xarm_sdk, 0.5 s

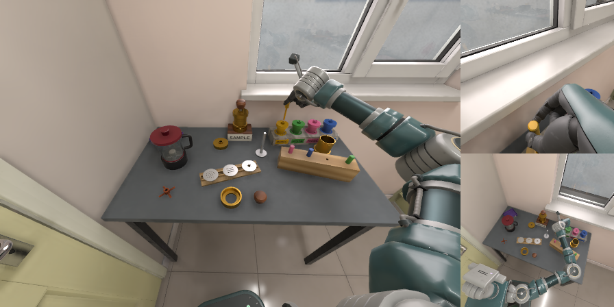R 693 -411 212, 62 19 -76, 32 -95 3, 4, tips 15 33 124, 16 60 125, 6 45 63, -10 43 56, -22 42 51. Base. Head -13 44. Camera 133 -23 516, 70 -16 -70, -22 -97 0
arm.set_servo_cartesian([693.2, -410.5, 212.3, 177.8, -40.4, 20.4])
arm.set_gripper_position(39)
arm.move_thumb(14.8, 33.1, 124.0)
arm.move_index(15.7, 60.1, 124.9)
arm.move_middle(6.5, 44.8, 62.8)
arm.move_ring(-10.0, 43.1, 56.2)
arm.move_little(-21.8, 42.0, 51.1)
base.move(0.0, 0.0, 0.0)
head.move(-12.9, 44.0)

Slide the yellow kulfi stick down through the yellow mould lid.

arm.set_servo_cartesian([692.4, -411.0, 197.3, 178.1, -42.0, 20.2])
arm.set_gripper_position(0)
arm.move_thumb(16.1, 41.5, 122.0)
arm.move_index(16.9, 51.0, 123.0)
arm.move_middle(6.4, 44.6, 63.4)
arm.move_ring(-10.1, 43.0, 56.0)
arm.move_little(-21.3, 41.5, 51.6)
base.move(0.1, 0.0, 0.0)
